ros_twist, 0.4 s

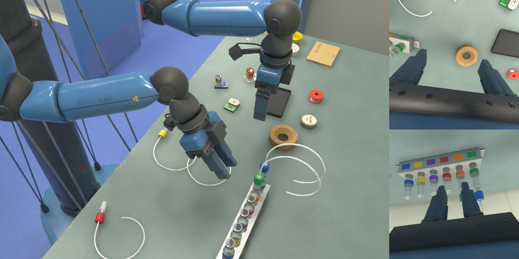R 528 -82 150, 59 -4 -81, 5 100 -1, 28. L 553 124 181, 0 0 -100, 0 100 0, 94. Camera 658 -525 767, -29 62 -73, 91 41 -1

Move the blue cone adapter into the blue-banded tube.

right_twist: {linear: {x: 0.067, y: 0.105, z: -0.029}, angular: {x: 0.01, y: -0.33, z: -0.01}}
right_gripper: {position: 0.028}
left_twist: {linear: {x: 0.000, y: 0.000, z: 0.000}, angular: {x: 0.00, y: 0.00, z: 0.00}}
left_gripper: {position: 0.094}
